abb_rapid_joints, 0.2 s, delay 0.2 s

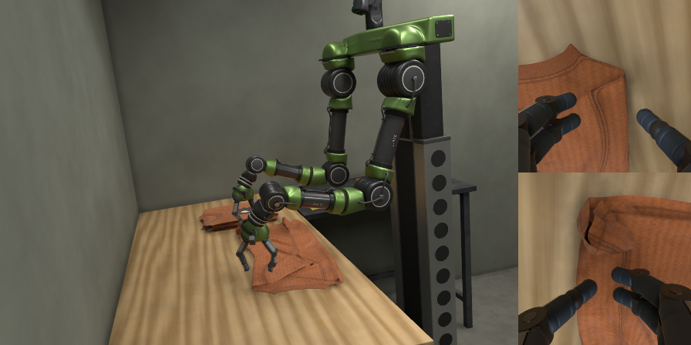R joints 8 2 110 9 -72 167, 531 -264 80, 0 0 -100, -99 -10 0, 15, tips 0 -16 146, 12 15 147, -12 15 147. L joints 0 15 91 19 -71 151, 618 191 69, -1 0 -100, 88 -47 -1, 59, tips 0 42 146, 12 -37 147, -12 -32 147. Torso joints 648. Base. Camera 956 1495 646, -27 -94 -20, -95 30 -12
T_ROB_R: MoveAbsJ [7.5,1.7,109.6,9.0,-72.1,166.7], vmax, fine, tool0;
T_ROB_R: g_MoveTo 14.6;
T_ROB_R: Set_thumb [0.0,-16.3,145.6];
T_ROB_R: Set_index [11.5,15.4,146.6];
T_ROB_R: Set_middle [-11.5,15.3,146.6];
T_ROB_L: MoveAbsJ [0.3,15.2,90.6,18.8,-70.8,150.8], vmax, fine, tool0;
T_ROB_L: g_MoveTo 59.0;
T_ROB_L: Set_thumb [0.0,41.9,145.9];
T_ROB_L: Set_index [11.5,-36.7,146.8];
T_ROB_L: Set_middle [-11.5,-31.7,146.6];
Set_torso [647.5];
Set_base [0.0,0.0,0.0];

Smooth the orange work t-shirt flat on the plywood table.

T_ROB_R: MoveAbsJ [7.4,1.5,107.7,9.5,-70.1,166.4], vmax, fine, tool0;
T_ROB_R: g_MoveTo 14.9;
T_ROB_R: Set_thumb [0.0,-16.6,145.7];
T_ROB_R: Set_index [11.5,14.9,146.0];
T_ROB_R: Set_middle [-11.5,15.1,146.8];
T_ROB_L: MoveAbsJ [0.3,15.1,88.9,18.6,-68.6,150.5], vmax, fine, tool0;
T_ROB_L: g_MoveTo 44.2;
T_ROB_L: Set_thumb [0.0,34.1,145.9];
T_ROB_L: Set_index [11.5,-28.8,146.8];
T_ROB_L: Set_middle [-11.5,-23.8,146.6];
Set_base [-0.1,0.0,0.0];
